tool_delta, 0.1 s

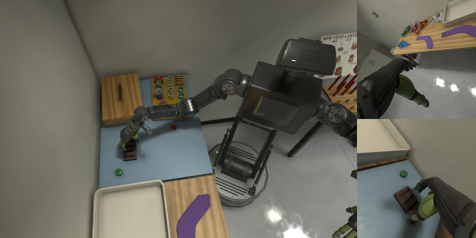R -262 1143 574, 0 100 -2, -84 -1 -55, 66, tips 15 6 125, 24 87 125, 6 87 126, -10 40 66, -21 39 59. L 590 893 134, 1 100 0, 65 -1 76, 96, tips 15 12 123, 21 -106 124, 4 -106 125, -13 -107 122, -28 -104 102. Base. Camera 1236, 0 84 54, 100 0 0

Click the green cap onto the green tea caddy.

R529556513499499509501t500500500i501501500m500500500r500500500l500500500 L500500500500500500500 B500500500
